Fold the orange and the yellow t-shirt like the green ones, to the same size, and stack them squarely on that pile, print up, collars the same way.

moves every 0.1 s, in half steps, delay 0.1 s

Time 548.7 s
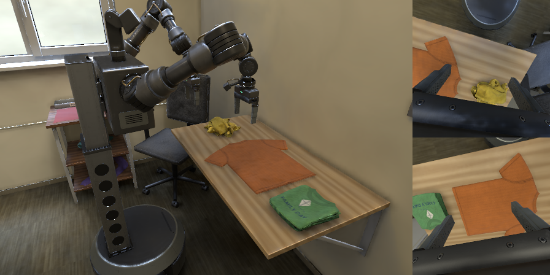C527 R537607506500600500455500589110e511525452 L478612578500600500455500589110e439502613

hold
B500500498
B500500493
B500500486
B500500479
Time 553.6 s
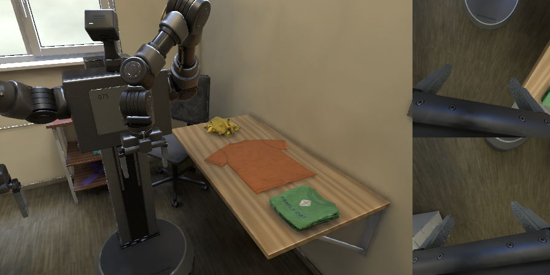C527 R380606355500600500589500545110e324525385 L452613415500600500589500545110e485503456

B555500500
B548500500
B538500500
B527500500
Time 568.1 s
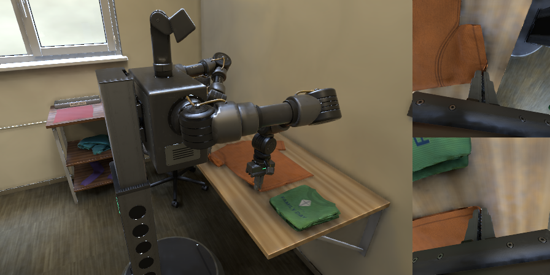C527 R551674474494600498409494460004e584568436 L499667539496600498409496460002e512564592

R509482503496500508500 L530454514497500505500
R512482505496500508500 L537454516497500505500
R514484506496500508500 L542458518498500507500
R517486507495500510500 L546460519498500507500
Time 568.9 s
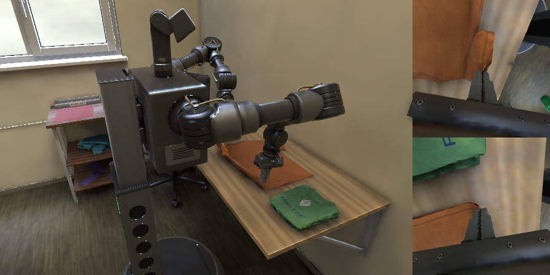C527 R556668477482598492410480460004e584564435 L516651547488599495409487460002e503548598

R521494508497500509500 L559486525498500507500
R522496510497500509500 L561490527498500507500
R522498510497500509500 L561496527497500505500
R520500508496500508500 L561502527497500505500
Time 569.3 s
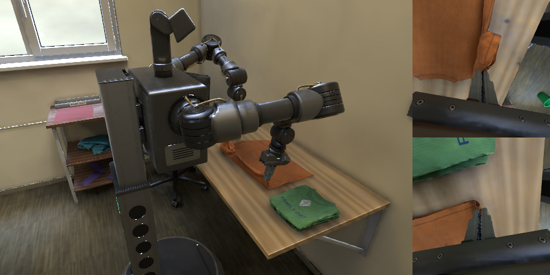C527 R560667479477597490412475461004e584564436 L526648552484598493410483460002e503547597

R520502508496500508500 L559510527497500505500
R520504508496500508500 L559514525499500504500
R520506508495500510500 L556520524499500504500
R520508508495500510500 L554524525497500505500
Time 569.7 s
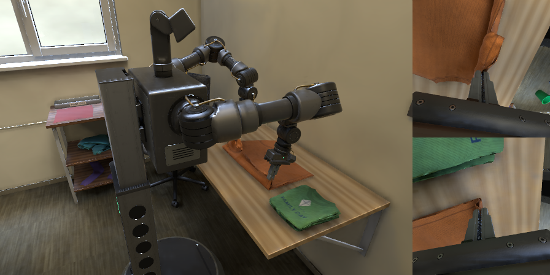C527 R565667481472595488413469461004e583565438 L539650557480598491411478461002e508550593

R518510509496500508500 L552530523497500505500
R517512507496500508500 L549534522497500505500e533542471
R514512506496500508500 L544538519499500504500e534550468
R514512506497500509500 L539542517497500505500e533546464
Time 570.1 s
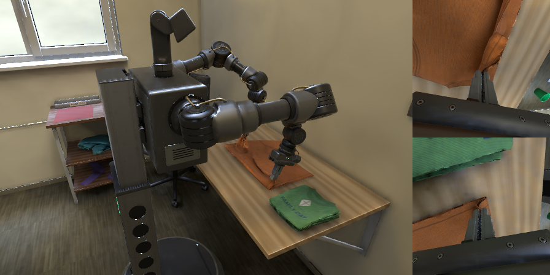C527 R569670482465592484416462463004e582568444 L550656563476596489412474461002e516559586

R512514505496500508500 L533544512497500505500e531542460
R508514504496500508500 L527544512499500504500e527548466
R508512504496500508500 L522540510499500504500e524554469
R505512503498500507500e496526514 L515540508499500504500
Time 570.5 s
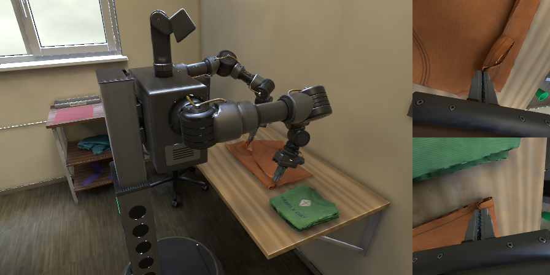C527 R571672483460590482418457464004e580571448 L556664565473595488413470462002e521566580

R503512501497500505500 L509536503499500503500
R502512499497500505500 L508532504499500503500
R500510500497500505500 L504526501499500503500
R500508500 L503524501
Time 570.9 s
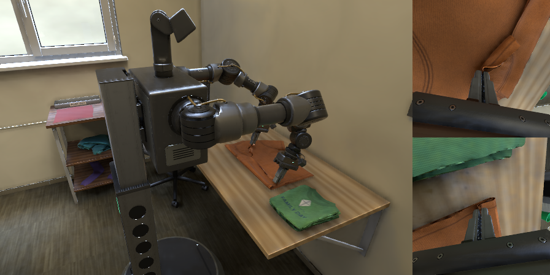C527 R572675484456588480420452465004e579576451 L559672566470594486414467462002e525575573

R500506500499500503500 L500518500501500502500
R500504500499500503500 L501514502
hold
hold
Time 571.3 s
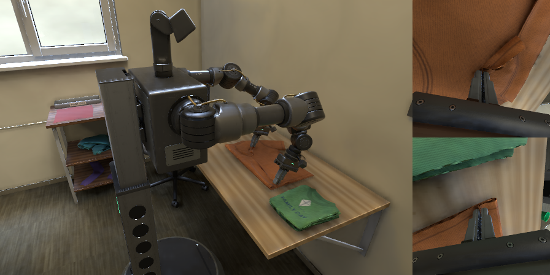C527 R572676484455587480421450465004e578577452 L559676567469594486414466462002e525578572

hold
R500500500
hold
L500500500498500501500
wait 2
